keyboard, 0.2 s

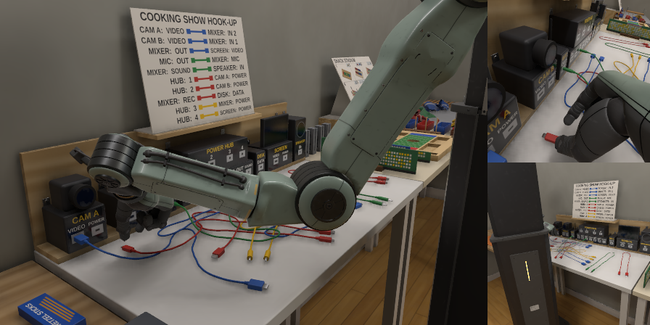R -236 367 781, -36 90 24, 55 0 84, 9, tips 19 36 149, 21 76 150, 8 52 90, -13 48 80. Base. Camera 426, 0 27 96, 100 1 0

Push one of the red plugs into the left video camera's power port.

> a2 f5 w1
